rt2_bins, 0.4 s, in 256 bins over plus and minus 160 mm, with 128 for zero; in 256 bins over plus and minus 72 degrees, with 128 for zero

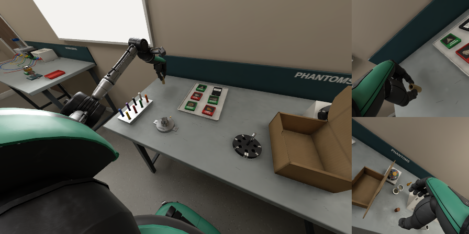R 419 -356 1252, 0 0 -100, 100 -1 0, 70, tips 15 4 125, 21 89 126, 4 89 125, -12 90 122, -27 88 109. L 608 474 970, 1 -1 -100, -100 -9 -1, 4, tips 15 -32 124, 16 -58 125, 7 -44 64, -10 -41 57, -21 -41 52. Base. Head 33 40. Camera 126 46 1294, 55 42 -72, 54 -84 -7

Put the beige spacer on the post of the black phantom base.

0 128 128 128 128 128 128 68 128 128 128 128 128 128 128 128 128 128 128 128 128 128 128 112 75 153 128 128 117 255 128 128 128 128 128 128 128 128 128 128 128 128 128 127 127 128 128 128 128 128
